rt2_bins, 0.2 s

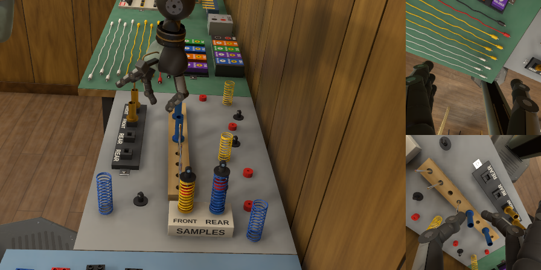R 408 -264 984, -7 7 -99, -63 77 10, 26, tips 0 -22 145, 23 102 129, 0 21 147, -23 99 133. L 445 275 1079, 0 0 -100, 0 -100 0, 126, tips 0 76 145, 23 -74 147, 0 -74 147, -23 -74 147. Base. Camera 153 -1054 1451, 35 76 -55, 93 -37 8

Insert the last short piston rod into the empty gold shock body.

0 129 86 122 129 127 125 202 128 128 128 128 128 128 128 128 128 128 128 128 128 128 128 128 128 128 0 128 128 128 128 128 128 128 128 128 128 128 128 128 128 128
